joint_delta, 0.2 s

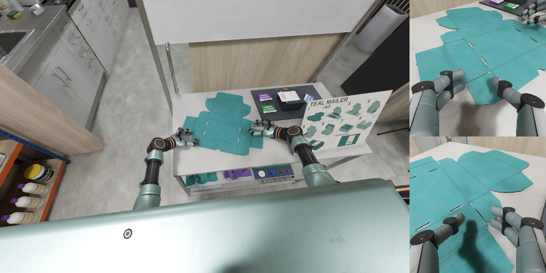R joints 3 28 67 88 -47 10, 557 -341 31, 65 51 -56, 60 -80 -3, 40, tips 0 -29 145, 12 28 146, -12 28 146. L joints 3 -10 78 45 -53 16, 536 9 32, 48 -68 -56, -80 -60 3, 40, tips 0 29 146, 12 -28 146, -12 -28 146. Torso joints 830. Base. Head -7 60. Camera 119 -9 754, 49 -6 -87, -12 -99 0

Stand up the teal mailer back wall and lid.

R498493494499510496500t500500500i500500500m500500500 L505498480506512488501t500500500i500500500m500500500 B500500500
